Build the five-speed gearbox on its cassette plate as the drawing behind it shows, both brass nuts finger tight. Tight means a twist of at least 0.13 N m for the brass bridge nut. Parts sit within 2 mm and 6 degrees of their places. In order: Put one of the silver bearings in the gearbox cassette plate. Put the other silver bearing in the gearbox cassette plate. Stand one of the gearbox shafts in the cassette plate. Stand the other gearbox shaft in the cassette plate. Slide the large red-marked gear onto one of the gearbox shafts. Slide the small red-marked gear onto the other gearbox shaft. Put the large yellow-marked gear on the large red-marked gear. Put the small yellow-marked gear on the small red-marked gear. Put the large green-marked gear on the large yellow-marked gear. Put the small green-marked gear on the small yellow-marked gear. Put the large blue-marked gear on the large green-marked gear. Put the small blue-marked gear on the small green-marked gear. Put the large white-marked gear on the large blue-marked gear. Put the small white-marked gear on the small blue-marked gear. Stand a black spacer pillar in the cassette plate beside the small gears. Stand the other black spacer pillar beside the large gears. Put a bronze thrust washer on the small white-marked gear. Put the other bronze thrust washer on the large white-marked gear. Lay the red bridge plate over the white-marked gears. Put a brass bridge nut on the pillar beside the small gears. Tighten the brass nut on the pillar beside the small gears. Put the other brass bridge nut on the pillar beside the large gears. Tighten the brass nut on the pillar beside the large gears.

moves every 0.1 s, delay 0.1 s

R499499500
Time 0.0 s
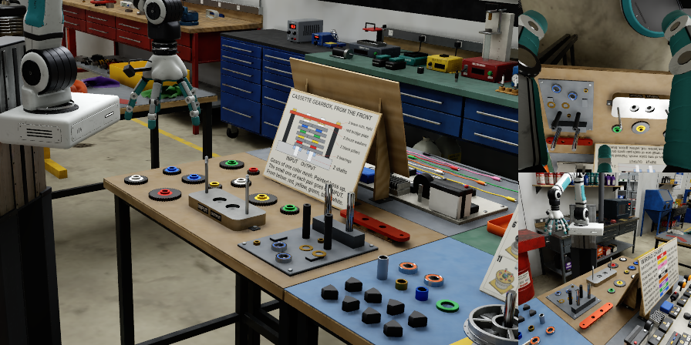C517 R449606710500600500524500597158t500410647i585472647m553573647r447573647l415472647e370501759

B501499503
B504497511
B507494521
B511491531
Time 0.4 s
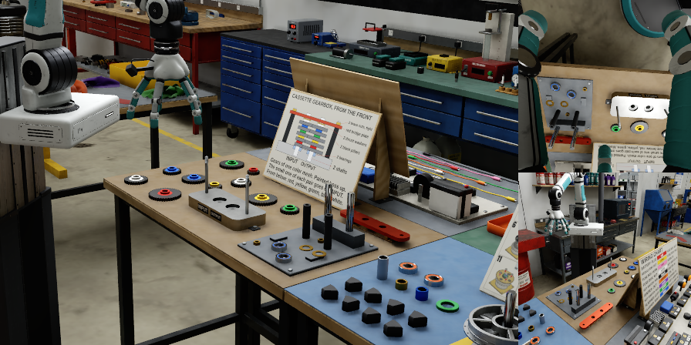C517 R450606712500600500522500597158t500410647i585472647m553573647r447573647l415472647e371501759

B515488541
B518486550
B520484558
R500500499 B523483565
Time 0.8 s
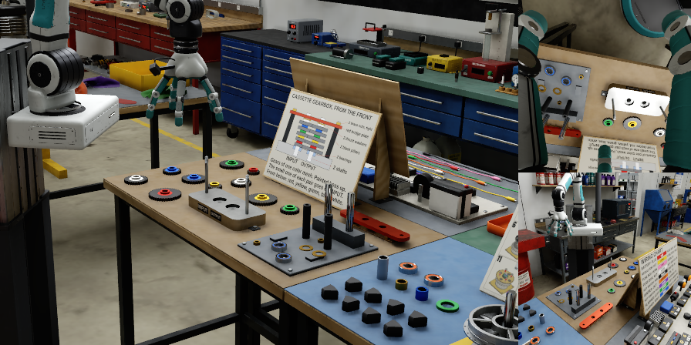C517 R462606719500600500509500600158t500410647i585472647m553573647r447573647l415472647e376501756

B525482570
B527480574
B528479578
B528479579
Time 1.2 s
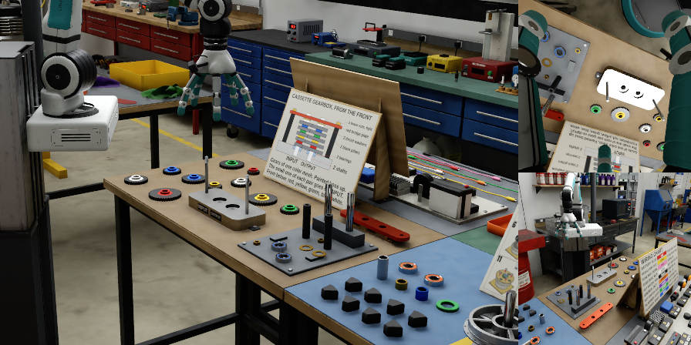C517 R480606734500600500487500599158t500410647i585472647m553573647r447573647l415472647e387501751

B528480579
B528480577
B527480574
B524481569
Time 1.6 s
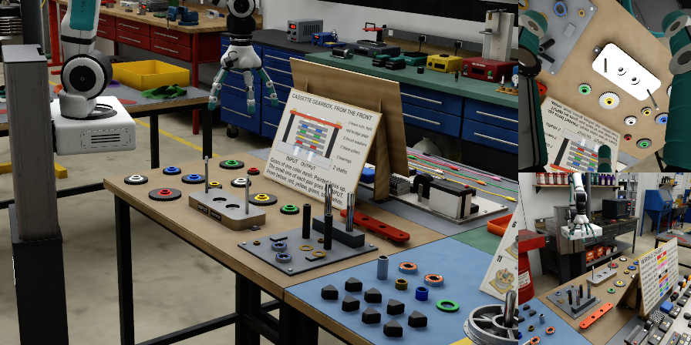C517 R494606754500600500464500593158t500410647i585472647m553573647r447573647l415472647e400501749

B522483564
B520485557
B517487549
B514489539
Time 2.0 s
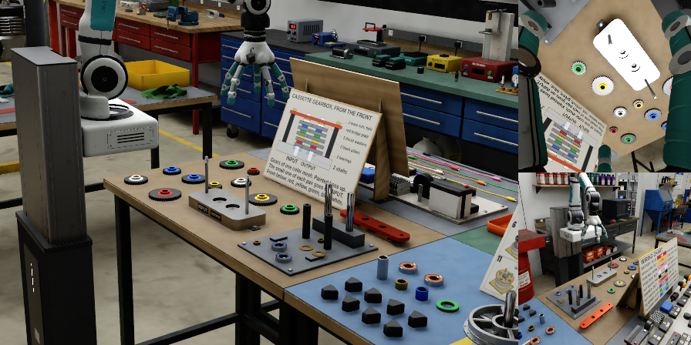C517 R502606772500600500447500585158t500410647i585472647m553573647r447573647l415472647e411501750

B510492529
B507495519
B503497509
hold
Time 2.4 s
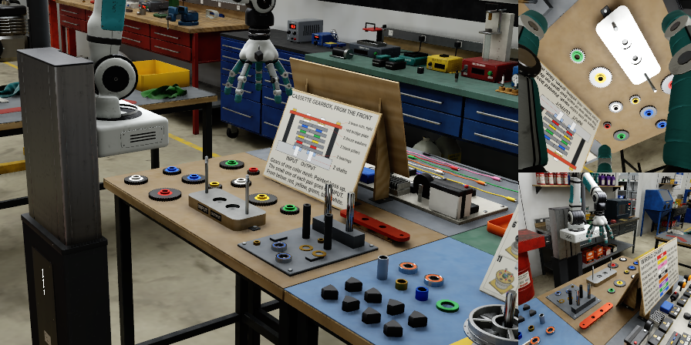C517 R504606780500600500441500580158t500410647i585472647m553573647r447573647l415472647e416501751

hold
hold
hold
hold
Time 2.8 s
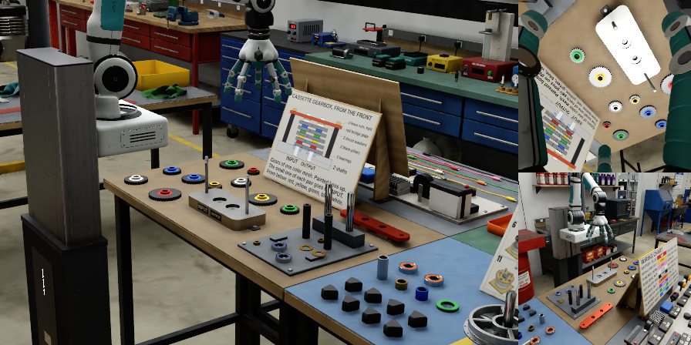C517 R504606780500600500441500580158t500410647i585472647m553573647r447573647l415472647e416501751

Ri503499499l497499499
Ri512496494l488496494
Ri519494489l481494489
Ri515495491l485495491
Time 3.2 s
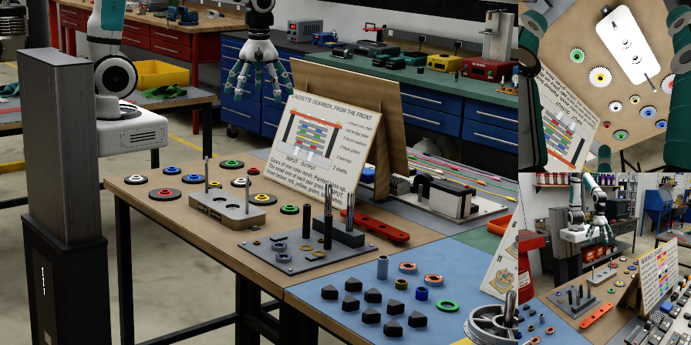C517 R504606780500600500441500580158t500410647i592470644m553573647r447573647l408470644e416501751

Ri513496491l487496491
Ri511497491l489497491
hold
Ri505498495l495498495
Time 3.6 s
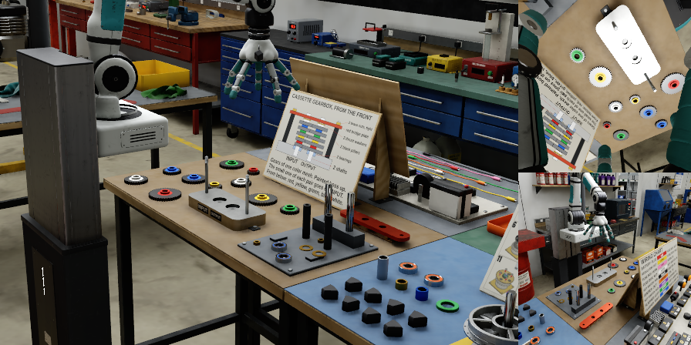C517 R504606780500600500441500580158t500410647i609465632m553573647r447573647l391465632e416501751

Rt500501500m499499500r501499500
R500502497t500504500m497496500r503496500
R501505495t500508500m496494500r504494500
R501508493t500510500m495493500r505493500
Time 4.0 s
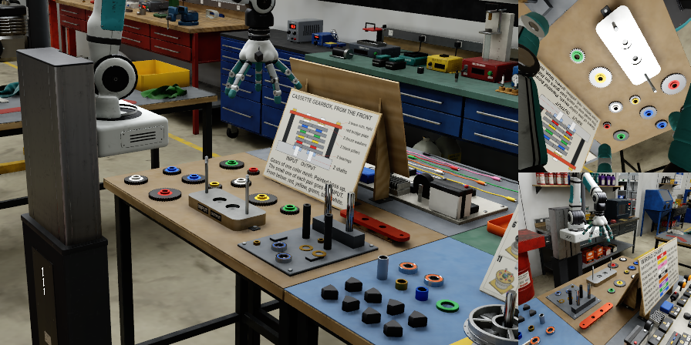C517 R504607780500600500441500580157t500413647i612463629m551570647r449570647l388463629e416501751

R501509492t500510500m494492500r506492500
R502512490t500508500m494491500r506491500
R503515488t500506500m494491500r506491500
R504518485500501500500t500505500m494491500r506491500
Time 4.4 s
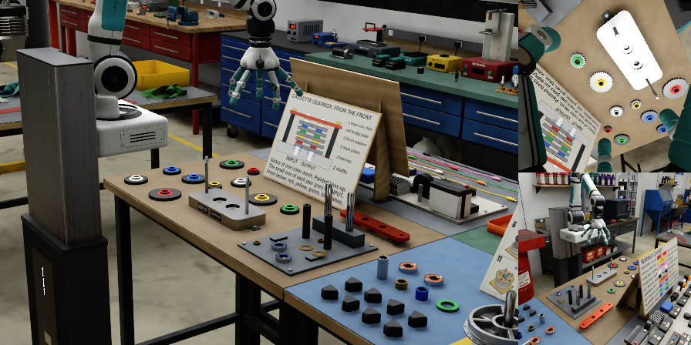C517 R505612776500600500441500580132t500425647i613463629m543560647r457560647l387463629e418501751

R505520484t500506500m493491500r507491500
R504522483t500507500m493491500r507491500
R504522483t500508500m493491500r507491500
R504521483t500508500m494491500r506491500
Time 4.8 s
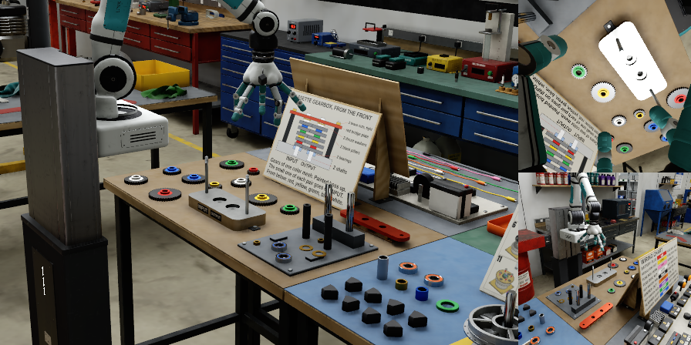C517 R507621770500600500441500581109t500433647i613463629m535549647r465549647l387463629e423501752

R504521483t500508500m493491500r507491500
R504522483t500508500m493491500r507491500
R504522483500501500500t500508500m493491496r507491496
R504522483t500509499m493490491r507490491
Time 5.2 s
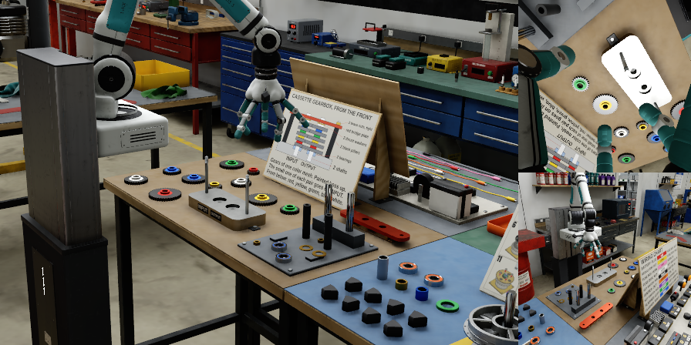C517 R509631762499600500441500581084t500443647i613463629m528538647r472538647l387463629e430503752

R504522483t500510499m493491488r507491488
R504521483t500511497m497496494r503496494
R504521483499501499500t500511494m498497495r502497495
R504522483t500510492
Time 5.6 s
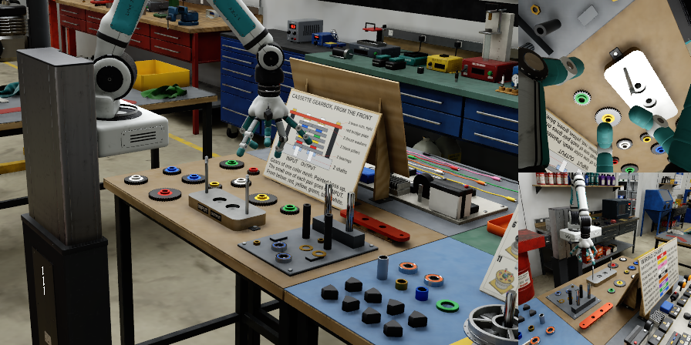C517 R511641755499600500442499582059t500456645i613463629m520528636r480528636l387463629e439505751

R504522483t500505495
R504521483t500505494
R504521483t500504497m499499499r501499499
R504522484t500504499i499501501m497496498r503496498l501501501
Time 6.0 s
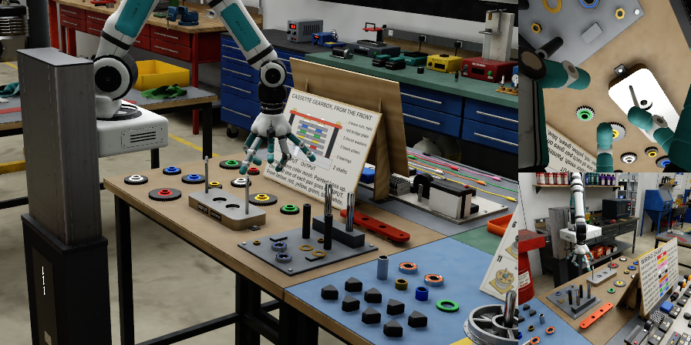C517 R513650748500600500443500582051t500465636i613463629m519527634r481527634l387463629e447509749

R504522484500501500500t500499500i500500501m501500500r499500500l500500501
R504521483t500500499m501501501r499501501
R503521483t500500498
R503522484
